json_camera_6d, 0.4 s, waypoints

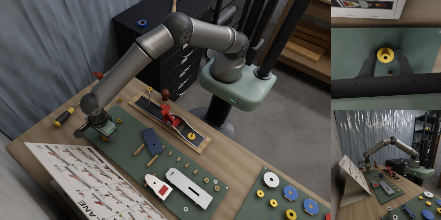R -244 110 890, -2 57 82, -83 -47 30, 37. Base. Camera 1639, 3 -57 -82
{"arm": {"position": [-0.244, 0.110, 0.890], "rotation": [-0.558, 0.671, -0.487, -0.829, -0.469, 0.305], "gripper": 0.037}, "base": [0.000, 0.000, 0.000]}

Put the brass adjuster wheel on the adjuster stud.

{"arm": {"position": [-0.243, 0.110, 0.890], "rotation": [-0.558, 0.671, -0.488, -0.829, -0.469, 0.305], "gripper": 0.031}, "base": [0.000, 0.000, 0.000]}
